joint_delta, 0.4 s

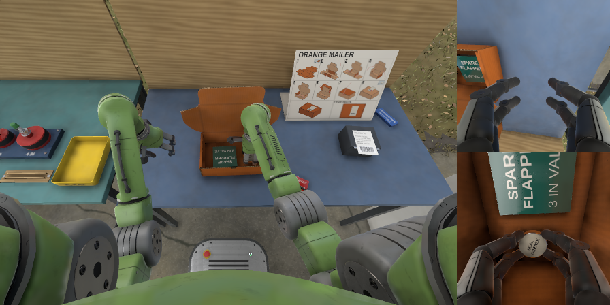R joints -15 -14 72 39 40 -119 53, 496 -85 799, 0 0 -100, 100 4 0, 27, tips 19 -23 145, 18 20 146, -18 22 147, -18 -25 146. L joints 11 -34 79 77 66 -146 -36, 452 240 925, 18 -8 -98, -4 100 -9, 45, tips 19 31 146, 18 -30 147, -18 -31 147, -18 30 147. Torso joints 688. Base. Head 0 60. Camera 99 1 1518, 50 0 -87, 0 -100 0

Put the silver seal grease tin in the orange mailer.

R500498509513518469517505t500497501i500503501m500503500r500497500 L500499504498502497503500i500500500m500501500r500500500 T498 B500500500 E501500
